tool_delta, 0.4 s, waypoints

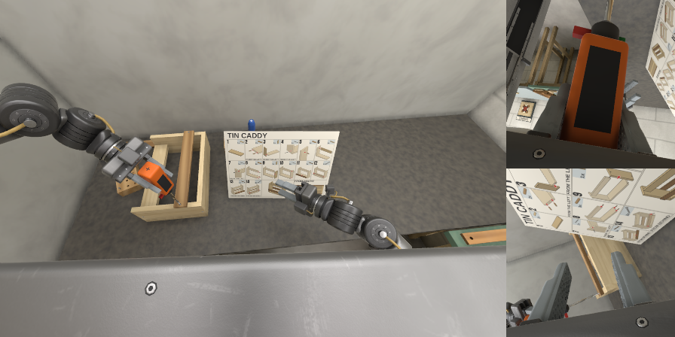R 95 571 275, -74 34 58, 26 94 -21, 44. L -247 447 235, 70 65 -30, 40 0 92, 42. Base. Camera 765, 0 85 53, 100 0 0

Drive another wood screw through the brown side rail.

R501500500 L501500501500499500490 B500500499
